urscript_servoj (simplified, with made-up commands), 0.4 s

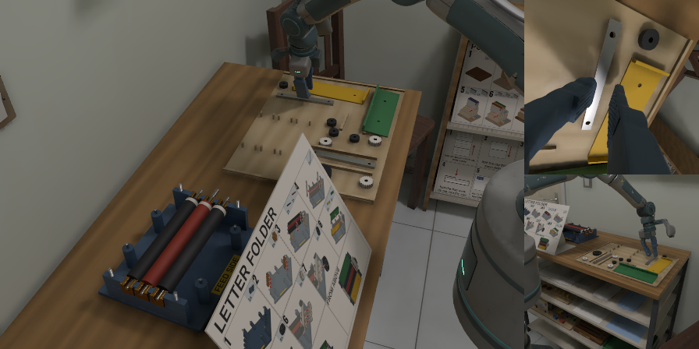R joints 32 66 62 -22 44 160, 636 -459 47, 2 -32 -95, 5 -95 32, 21. Torso joints 245. Base. Camera 274 759 816, 29 -70 -65, -93 -36 -3
servoj([0.5630, 1.1473, 1.0780, -0.3894, 0.7600, 2.7877])
rq_move(196)
set_torso([0.245])
set_base([0.000, 0.000, 0.0000])

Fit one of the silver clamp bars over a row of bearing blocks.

servoj([0.5625, 1.2030, 1.0550, -0.4024, 0.7305, 2.8060])
